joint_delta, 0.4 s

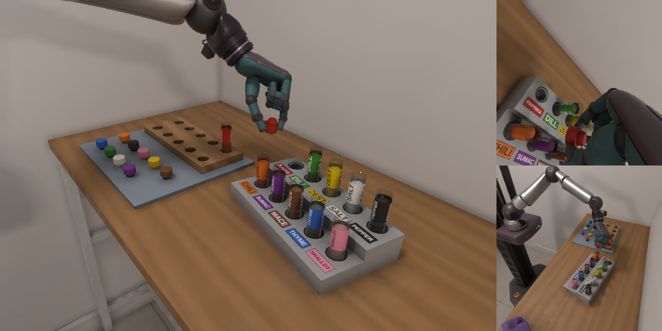R joints -53 60 -68 82 22 44 9, 634 27 173, -20 -43 -88, 94 -33 -5, 12, tips 15 28 124, 16 64 125, 7 45 63, -10 43 56, -22 42 51. Torso joints 685. Base. Camera 184 -438 435, 57 67 -48, 77 -64 2

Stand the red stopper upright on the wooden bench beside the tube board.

R493300591683574371388488t502518494i502483494m500500500r500500501l501500500 B500500500
